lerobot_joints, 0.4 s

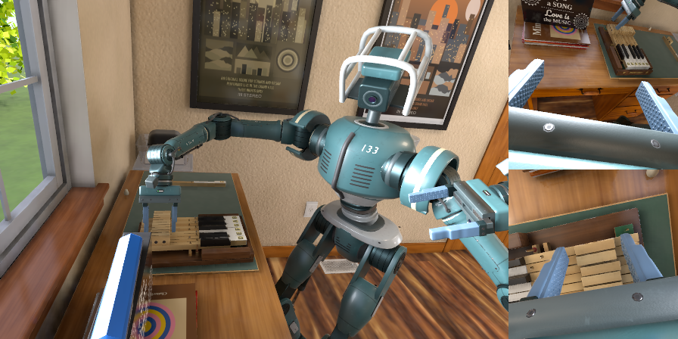R joints 87 47 -93 72 -74 65 -41, 596 -252 113, 20 37 -91, 88 -47 0, 63. L joints 1 53 58 136 -63 90 -1, 299 291 357, 59 -70 -41, -74 -67 9, 110. Torso joints 357. Base. Camera 919 441 631, -64 -67 -39, -75 65 11
{"right_j1.pos": 87.3, "right_j2.pos": 46.7, "right_j3.pos": -93.2, "right_j4.pos": 72.1, "right_j5.pos": -74.1, "right_j6.pos": 64.8, "right_j7.pos": -40.7, "right_grip.pos": 57, "left_j1.pos": 1.1, "left_j2.pos": 52.7, "left_j3.pos": 57.7, "left_j4.pos": 136.5, "left_j5.pos": -63.3, "left_j6.pos": 90.4, "left_j7.pos": -1.5, "left_grip.pos": 100, "t1.pos": 356.6, "forward.pos": 0.0, "left.pos": 0.0, "turn_left.pos": 0.0}

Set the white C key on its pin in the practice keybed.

{"right_j1.pos": 88.0, "right_j2.pos": 59.3, "right_j3.pos": -93.9, "right_j4.pos": 78.2, "right_j5.pos": -71.3, "right_j6.pos": 66.6, "right_j7.pos": -47.3, "right_grip.pos": 57, "left_j1.pos": 1.0, "left_j2.pos": 52.5, "left_j3.pos": 57.7, "left_j4.pos": 136.5, "left_j5.pos": -63.4, "left_j6.pos": 90.4, "left_j7.pos": -1.5, "left_grip.pos": 100, "t1.pos": 357.5, "forward.pos": -0.1, "left.pos": -0.1, "turn_left.pos": 0.0}
